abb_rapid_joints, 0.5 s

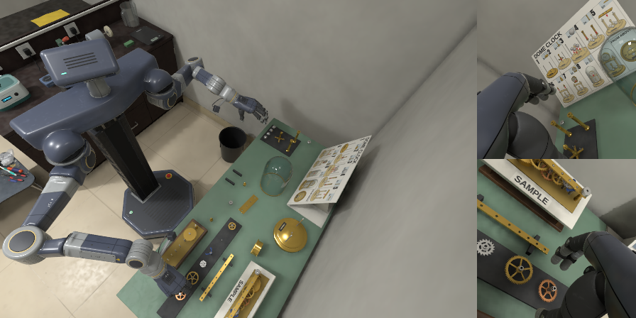R joints 53 92 -100 84 70 -50 41, 604 -280 103, -1 0 -100, 100 0 -1, 60, tips 15 9 124, 23 84 126, 6 84 125, -10 40 66, -21 39 60. L joints 100 81 -70 125 53 -66 37, 438 418 257, 35 20 -91, -89 -21 -39, 96, tips 15 12 123, 21 -106 124, 4 -106 125, -13 -107 122, -28 -104 102. Torso joints 529. Base. Camera 780 -259 1108, -27 46 -85, 81 59 7
T_ROB_R: MoveAbsJ [53.0,91.9,-99.9,83.8,69.5,-50.3,40.8], vmax, fine, tool0;
T_ROB_R: g_MoveTo 60.1;
T_ROB_R: Set_thumb [15.1,9.0,124.3];
T_ROB_R: Set_index [23.4,84.3,125.6];
T_ROB_R: Set_middle [5.9,83.9,125.0];
T_ROB_R: Set_ring [-9.8,40.0,66.0];
T_ROB_R: Set_little [-21.4,38.7,59.9];
T_ROB_L: MoveAbsJ [99.9,80.5,-69.8,124.7,52.8,-66.3,37.2], vmax, fine, tool0;
T_ROB_L: g_MoveTo 96.0;
T_ROB_L: Set_thumb [15.0,12.0,123.1];
T_ROB_L: Set_index [21.1,-105.7,124.2];
T_ROB_L: Set_middle [4.0,-106.2,125.3];
T_ROB_L: Set_ring [-12.5,-106.9,121.5];
T_ROB_L: Set_little [-28.1,-104.4,102.2];
Set_torso [529.2];
Set_base [0.0,0.0,0.0];

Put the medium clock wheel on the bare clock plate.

T_ROB_R: MoveAbsJ [52.7,86.4,-102.3,74.7,69.8,-43.9,32.9], vmax, fine, tool0;
T_ROB_R: Set_index [23.4,84.5,125.6];
T_ROB_R: Set_middle [5.8,84.1,125.0];
T_ROB_R: Set_ring [-9.9,39.9,65.9];
T_ROB_R: Set_little [-21.2,38.6,59.9];
T_ROB_L: MoveAbsJ [100.0,80.4,-69.9,124.8,52.7,-66.2,37.2], vmax, fine, tool0;
Set_base [-0.1,0.1,0.0];
